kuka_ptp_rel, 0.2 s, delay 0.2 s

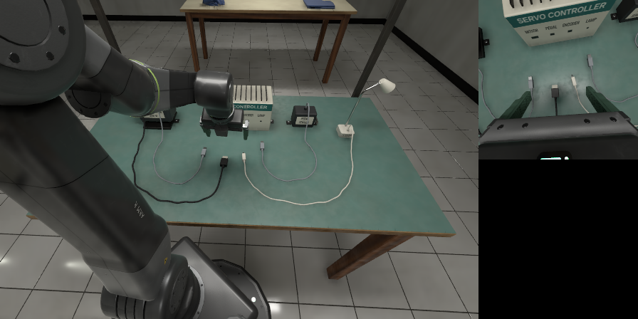R joints 58 15 104 1 39 -3, 238 -402 966, 21 -31 -93, -83 -56 0, 110. Torso joints 383. Camera -119 -59 1421, 43 -48 -76, -75 -66 0

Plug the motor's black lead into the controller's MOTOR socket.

PTP_REL {A1 -1.04, A2 3.44, A3 3.34, A4 -0.66, A5 -6.73, A6 1.51}
GRIP(70.0)
